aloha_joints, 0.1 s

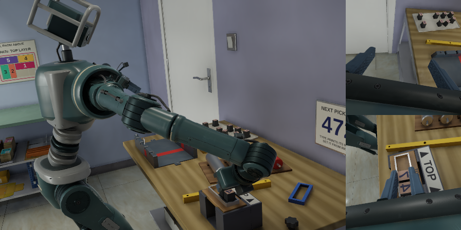R joints 94 99 -122 45 -35 106 -134, 192 -636 919, 19 74 -65, 97 -26 -1, 23. L joints 35 88 -34 124 -97 42 7, 473 303 1027, 67 -39 -64, -50 -86 0, 110. Torso joints 387. Base. Camera -352 -1215 1353, 54 80 -27, 81 -58 -10
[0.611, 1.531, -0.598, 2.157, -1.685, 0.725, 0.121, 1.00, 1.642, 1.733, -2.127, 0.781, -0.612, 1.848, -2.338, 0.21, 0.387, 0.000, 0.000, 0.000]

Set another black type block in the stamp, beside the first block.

[0.610, 1.531, -0.598, 2.157, -1.685, 0.725, 0.121, 1.00, 1.642, 1.733, -2.126, 0.782, -0.612, 1.848, -2.337, 0.32, 0.387, 0.000, 0.000, 0.000]
